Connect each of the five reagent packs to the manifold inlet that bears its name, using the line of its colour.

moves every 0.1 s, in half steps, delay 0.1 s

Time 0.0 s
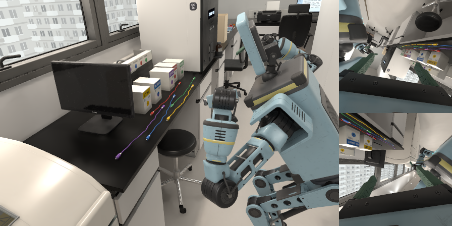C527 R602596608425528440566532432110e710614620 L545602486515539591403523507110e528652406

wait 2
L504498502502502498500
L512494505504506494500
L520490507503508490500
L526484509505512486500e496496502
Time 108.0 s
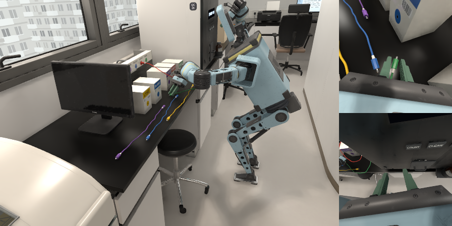C527 R598573774437577510516501599040e652585819 L490659638441571461445500583023e536616583

L505506510500514500500
L500500498500498500500
hold
L498500498
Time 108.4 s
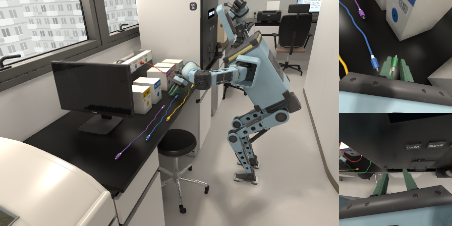C527 R598573774437577510516501599040e652585819 L490659639439570464450500586023e537616582

hold
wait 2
L504500504500506500500
L508500508500512500477
L506500506500510500500
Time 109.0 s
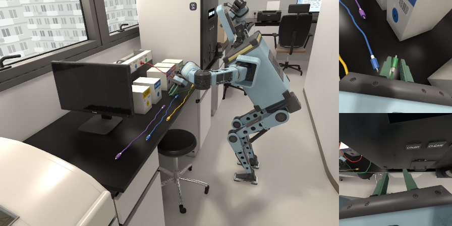C527 R598573774437577510516501599040e652585819 L490659639439571464449500586023e537616582

hold
hold
hold
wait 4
L500488500
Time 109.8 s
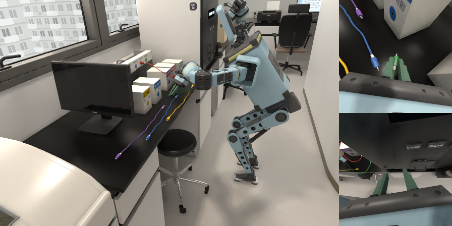C527 R598573774437577510516501599040e652585819 L491659639437571467454500589013e537616581

L498472498500502500500
L494448494500510500500
L490428491500518500500
L485414489500526500500e530472466
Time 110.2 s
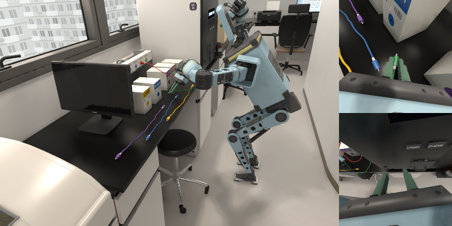C527 R598573774437577510516501599040e652585819 L490652639436571469457500590013e539615580

L479410485500532502500e536474462
L477408485500534502500
L479410485500534502500
L480418495500536502500
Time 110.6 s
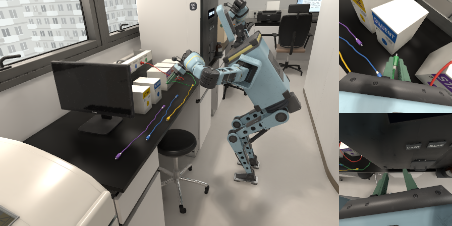C527 R598573774437577510516501599040e652585819 L486633636431570484478500598013e546610572

L480426509500536500500
L481438529500536500500
L480450547500536502500
L481462567500534502500e479478527
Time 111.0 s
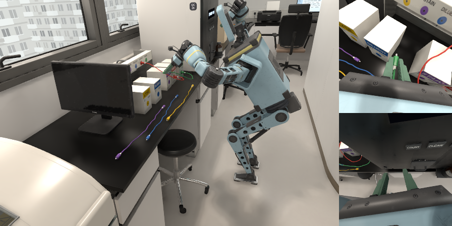C527 R598573774437577510516501599040e652585819 L483618637429570501501500600013e548607570

L482472585500534502500e472476537
L483480597500536502500e468480544
L481486601500534500500e465482552
L475490601500528502500
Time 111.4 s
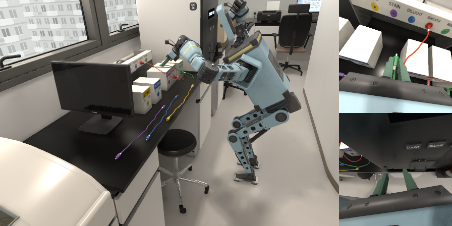C527 R598573774437577510516501599040e652585819 L479610656432570523531500595013e542603578

L467494600500522502500
L459504596
L450510589
L444516583502494502500e468488586
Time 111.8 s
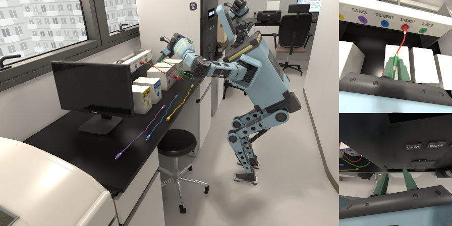C527 R598573774437577510516501599040e652585819 L472609678436570533546500589013e534600593

L440520577502488502500
L443518569500486502500
L449518561500486502500
L462514544500490502500
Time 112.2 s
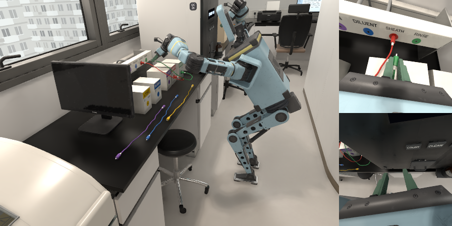C527 R598573774437577510516501599040e652585819 L460613695434569530541500591013e528598613

L477508525500494502500
L491504510500496502500
L496500502
hold
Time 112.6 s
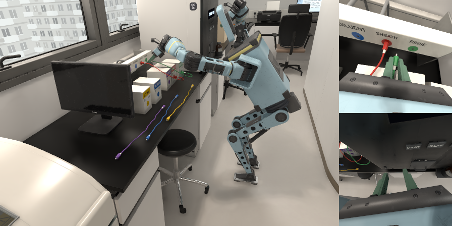C527 R598573774437577510516501599040e652585819 L454615702432569526536500593013e526599622

hold
hold
L500502508
L501502518
L504504534
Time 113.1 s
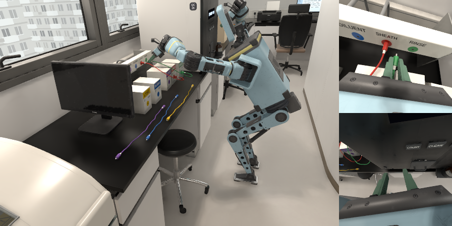C527 R598573774437577510516501599040e652585819 L454615703432568526535500594013e526599623

L504504546
L501504550e502490548
L494504544e502492548
L489502529
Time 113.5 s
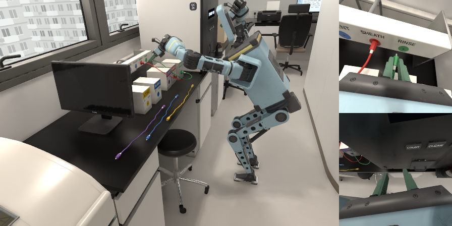C527 R598573774437577510516501599040e652585819 L454616710432569526535500593013e526598632

L487502515
hold
L498500500
hold
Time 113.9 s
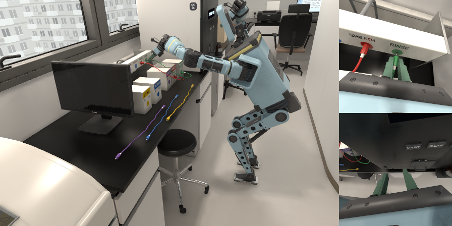C527 R598573774437577510516501599040e652585819 L452616716432569526535500594013e527598637

hold
hold
L496500500500500498500
L492500502
L492500504
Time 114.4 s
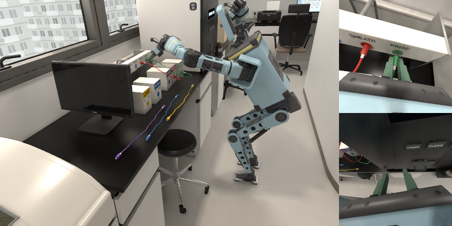C527 R598573774437577510516501599040e652585819 L452616716432569526535500594013e527598637

L492500504
L490500505
L486498505
L484498505500498504500
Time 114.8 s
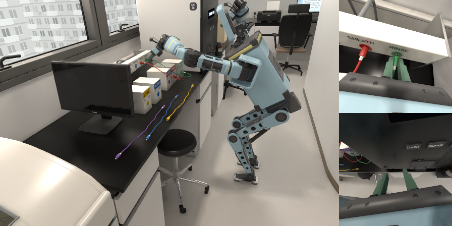C527 R598572774437577510516501599040e652585819 L450616717433570526536500593013e527598640

L482496505502498506500
L478496505
L474494507
L470494508502500508500
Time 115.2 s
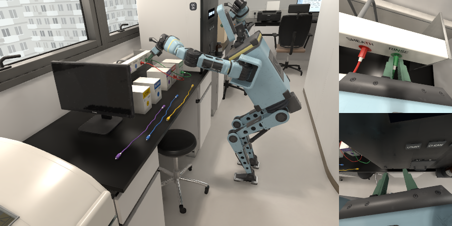C527 R598572774437577510516501599040e652585819 L449616717433570525535500594013e527599642

L472492507505500510500
L468492510
L464492510
L496506502500500500500
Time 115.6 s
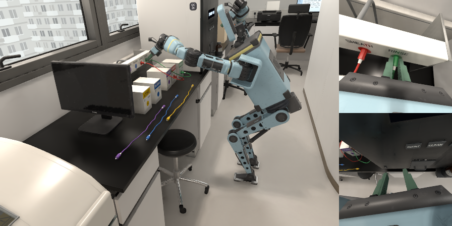C527 R599572774437577510516501599040e652585819 L448616718433570525535500594014e528599644

hold
hold
hold
hold
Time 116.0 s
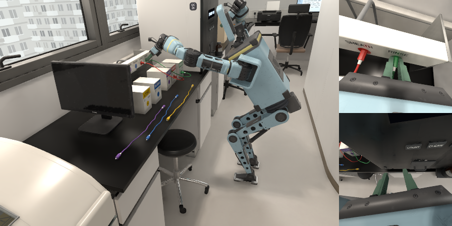C527 R598573774437577510516501599040e652585819 L448616718433570525535500594013e527599643

hold
L498502500500500500500
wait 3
L500502500500500500517
hold
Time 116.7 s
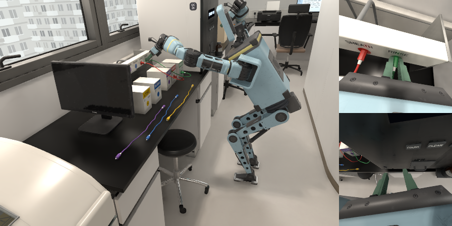C527 R598573774437577510516501599040e652585819 L448616718433570525535500594013e527599643

hold
hold
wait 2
L508492498500500498500
L516484493
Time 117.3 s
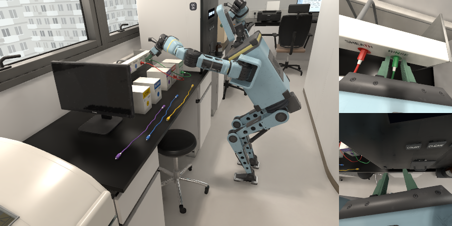C527 R598573774437577510516501599040e652585819 L448616718433570525535500594030e527599643

L527468487500502500500
L535454476500504500500
L536446454500512498500
L533448432498518496500
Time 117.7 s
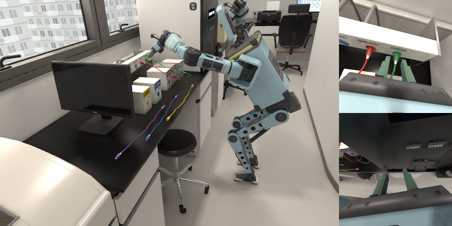C527 R598573774437577510516501599040e652585819 L455608713434570527537500593030e527596637

L530450420498522498500
L532454420500524498500e510488411
L538458420500520496500
L546466420500518496500
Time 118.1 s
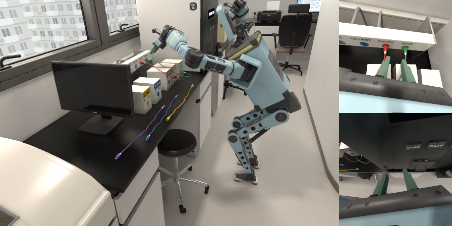C527 R598573774437577510516501599040e652585819 L461599698439571535550500586030e528593619

L556480421500514498500
L564494425498508498500
L573506430e530512416
L577512436500500496497e534512420
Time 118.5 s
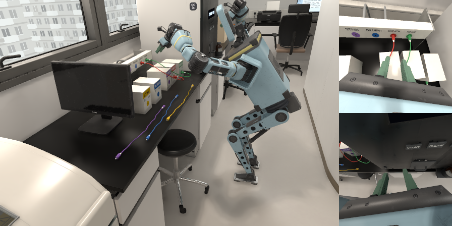C527 R598573774437577510516501599040e652585819 L475594679444572541559500581030e532595600

L579516436500500496497
L579516438498498496500
L581514440
L585510444500496496500
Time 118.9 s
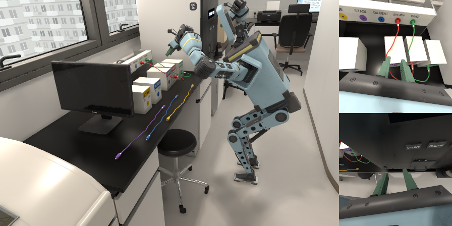C527 R598573774437577510516501599040e652585819 L490597666445573540559500581027e540599583

L590504451500492496500
L592498459498488496500
L588492467498486496500
L577490474498486496500
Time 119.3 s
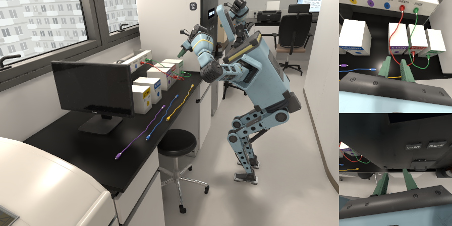C527 R598573774437577510516501599040e652585819 L511598654443574535553500585027e548601572

L557492483498490496500
L536494492500494496500
L516496497
hold
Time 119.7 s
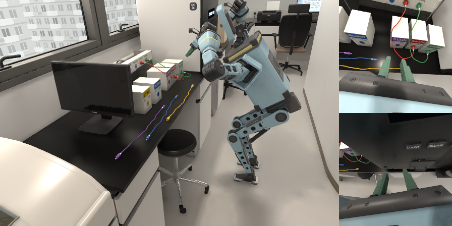C527 R598573774437577510516501599040e652585819 L522596650442576531547500588027e550599571

hold
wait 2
L500502502
hold
hold
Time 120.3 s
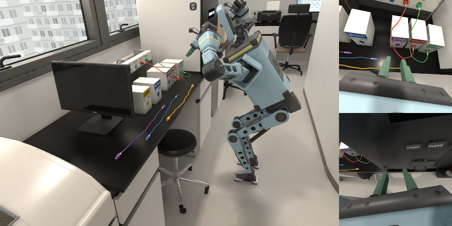C527 R598573774437577510516501599040e652585819 L522596651443576531547500588027e550599571

hold
B500501500
B500504500
B499508500
L498500498 B498512500
B497515500
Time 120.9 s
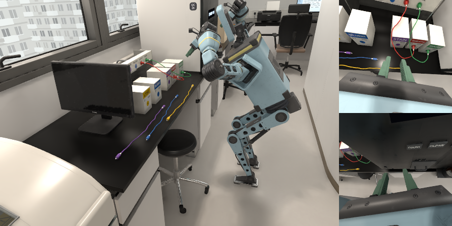C527 R598573774437577510516501599040e651585818 L522596650443576531547500588027e549599569

B497519501
B497523501
B496526500
B495528500
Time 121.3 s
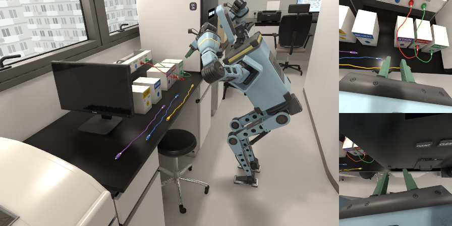C527 R596573766437577509516501599040e649585810 L520596642443576531547500588027e548599561

B495531501
B494533501
B494535501
B494537501
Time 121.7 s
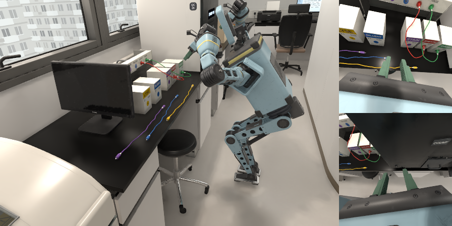C527 R593573753437577509516501599040e646585797 L517596630443576531547500588027e545599548

B494538501
B494538501
B494538501
B494537501
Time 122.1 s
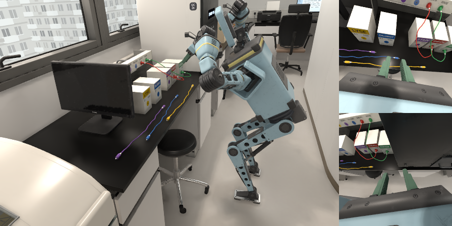C527 R588573735437577509516501599040e642585780 L513596611443576531547500588027e541599531

B494536500
B494535500
B494534501
B495532501
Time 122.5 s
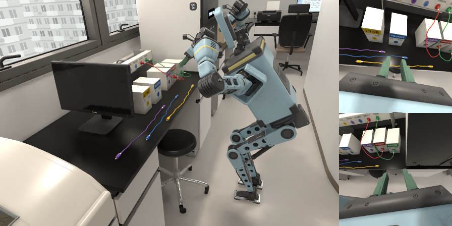C527 R584573719437577509515501599040e638585764 L509596595443576531546500589027e538599515

B495529501
B496527501
B496524501
B497520500
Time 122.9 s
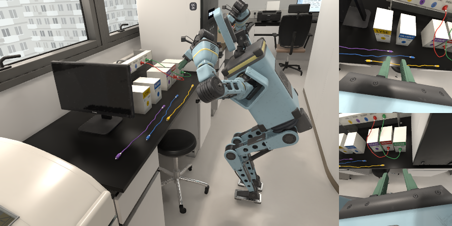C527 R581573706437577509515501599040e634585751 L506596581442576530546500589027e535599502

B497517500
B498513500
B499509500
B499505500
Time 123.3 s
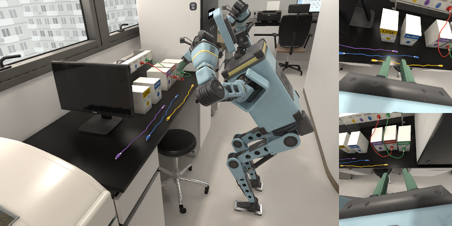C527 R579573698437577509515501599040e633585744 L505596573442576530546500589027e533599494

B500502500
B501503500
B501507500
B502511500
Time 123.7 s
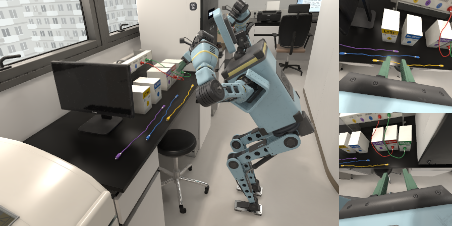C527 R579573697437577509515501599040e632585742 L504596572442576530546500589027e533599492

B504515501
B505519501
B505522500
B506525500
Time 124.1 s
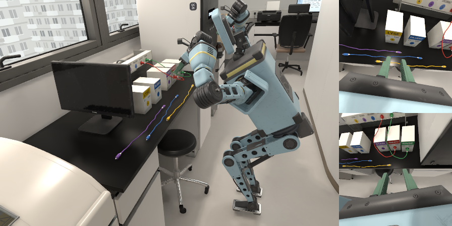C527 R575573691437577509515501599040e628585737 L500596567442576530546500589027e529599487

B507528501
B507531501
B508533500
B508535500
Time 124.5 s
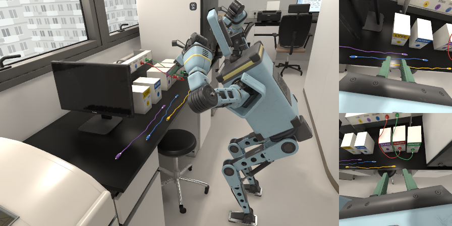C527 R567573681437577509515501599040e621585727 L493596556442576530546500589027e522599477

B508536501
B509537501
B509538501
B509538501
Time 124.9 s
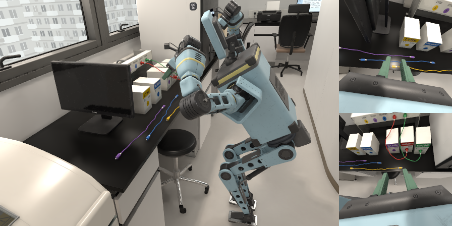C527 R558573667437577509515501599040e611585713 L484596542442576530546500589027e513599463

B509538501
B509537500
B509536500
B508534501
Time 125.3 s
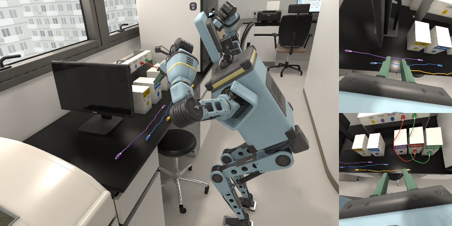C527 R549573655437577508514501599040e601585699 L475596530442576530545500589027e503599449

B507532501
B507530500
B507527500
B506524501
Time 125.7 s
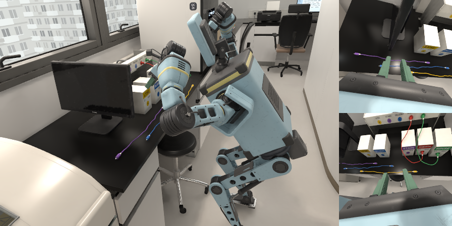C527 R539573641437577508514501599040e592585687 L466596516442576530545500589027e495599437

B505521501
B504517500
B503513500
B502509500
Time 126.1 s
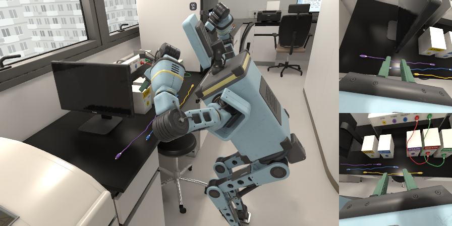C527 R533573633437577508514501599040e586585679 L460596508442576530545499589027e490599429

B501506500
hold
hold
hold
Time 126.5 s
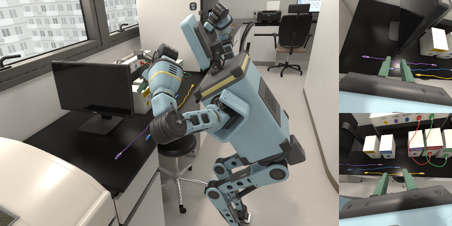C527 R532573630437577508514501599040e585585677 L458596505442576530545500589027e488599426

hold
hold
R490506503500498500500 L508504510500504500500
R478514509500496498500 L519510523500508500500
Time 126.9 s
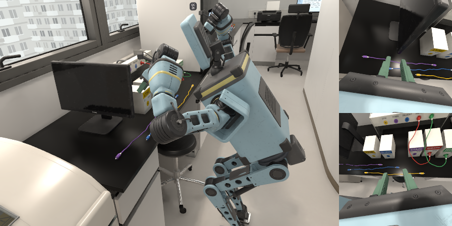C527 R532573631437577508514501599040e585585677 L459596505442576530545500589027e488599426

R459526518500494496500 L534520542500514500500
R441536525500492496500 L549528560500520500500e477498523
R428546532500490496500 L562534573500524500500e468494538
R422550534502488494500 L566536579500526500500
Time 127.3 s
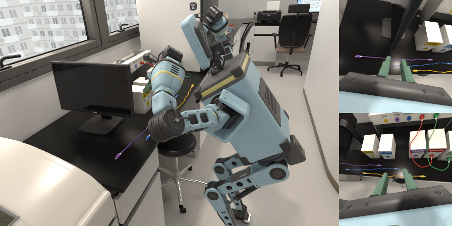C527 R523578634439579505509501600040e583589679 L466600514445576535554500584027e485599429

R420550534502486494500 L564536583500530500500
R420550534500486496500 L556538583500532498500
R418550536500488496500e480526505 L528534583502534498500
R418550534502490494510e476518501 L494526580502536500500
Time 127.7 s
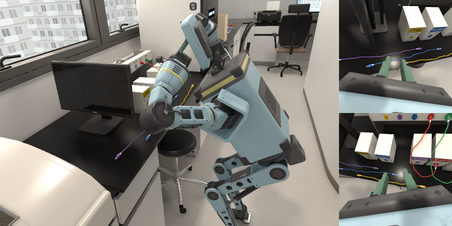C527 R508588640442581500501500600040e578597681 L478607529452576545569500573027e477596440

R417548528502492494500 L460520574500536500500
R415548526500494494526 L439516569500536502500e473534529
R411544523499500490500 L444518571502536502500e476532531
R411540515501508488536 L464520576502536502500e474526543
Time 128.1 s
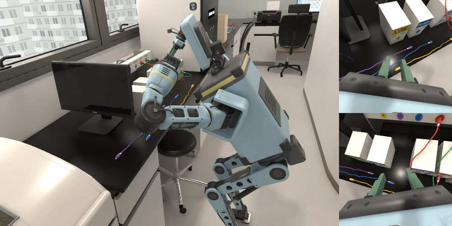C527 R488601648447585495492501600064e571601681 L474613548469576557587500549027e471602449

R410538503501514488500 L494526584500534500500
R409536491499518488521 L525532589500532500500
R415536474499524488500 L545534588500530502500
R420536458499526490500 L554534585502528502500
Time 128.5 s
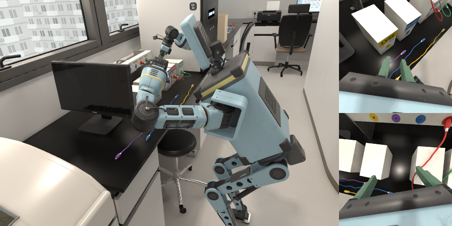C527 R471609650454589499499501600107e554600675 L471618564483576563596499527027e464606462

R425532444499528490500 L560534585502528500500e486506583
R431532435497530490500 L562534585500528500500
R439528437498528492500 L560532583500528500500
R447526447500524494500 L560534583502528500500
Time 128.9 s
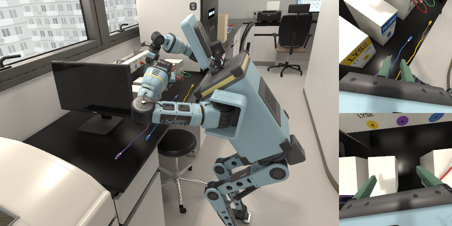C527 R452618639464593507522501598109e536598662 L485626585498576565600500503027e461609481

R462518460500518494500e461492450 L560534585502528500500
R477512475500512496500e476492467 L558534583500528500500e508516588
R490504491 L554536585500526500500e514516585
L542538586502526502500
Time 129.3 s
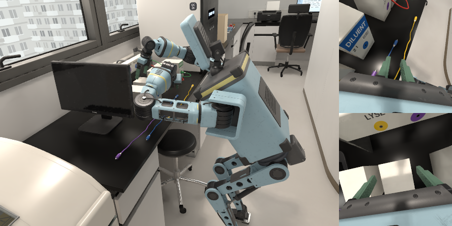C527 R443622630470595512536499593109e526597651 L498634604513576564598499481027e462613500

R500500500 L512542587502524502500
L484546583500520500500
L471554566500514500500
L470558546502510500500
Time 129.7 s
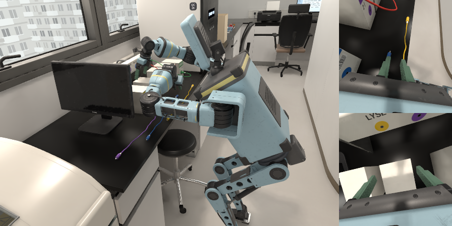C527 R443622630470595512536499593109e526597650 L502643623524576560593500463027e467620518

L479548523
L490534506
L498518500
hold
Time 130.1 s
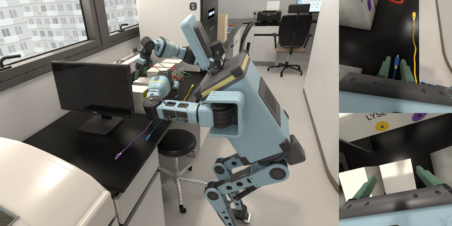C527 R443622630470595512536500593109e526597650 L498653629527575560591500459027e469627522

hold
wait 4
R500500502 L500498500
hold
hold
